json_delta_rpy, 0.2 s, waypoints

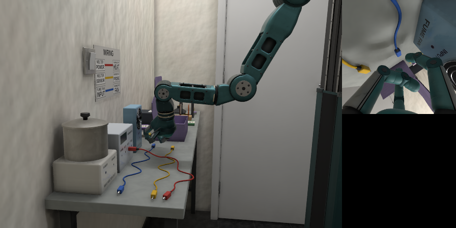R 539 -89 837, 36 -65 -68, 52 -47 72, 35, tips 0 29 106, 21 12 152, -21 12 152. Base. Camera 363 1014 1130, 10 -98 -17, -99 -11 1

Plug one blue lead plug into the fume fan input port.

{"arm": {"position": {"x": 1.7, "y": 2.9, "z": -1.4}, "rotation": {"roll": 5.1, "pitch": -4.9, "yaw": -9.7}, "thumb": {"thumb_x": 0.0, "thumb_y": -0.1, "thumb_z": -0.5}, "index": {"index_x": -0.2, "index_y": 0.1, "index_z": 0.0}, "middle": {"middle_x": 0.8, "middle_y": -0.7, "middle_z": -0.7}}, "base": {"forward": 0.1, "left": 0.0, "turn_left": 0.0}}
